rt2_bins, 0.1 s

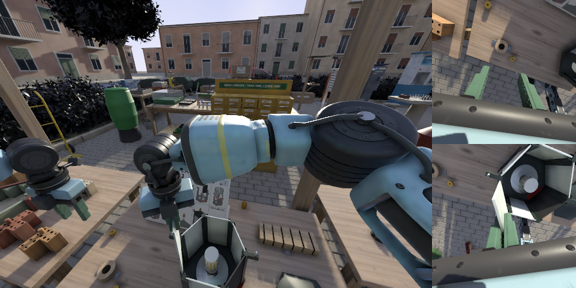R 379 120 1074, -5 -2 -100, 33 -94 1, 3. L 413 428 1050, 1 0 -100, -4 -100 0, 50. Base. Camera 149 3 1433, 88 3 -47, 4 -100 0

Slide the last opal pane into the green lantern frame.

0 127 128 127 129 126 128 255 128 128 128 128 128 128 138 128 128 128
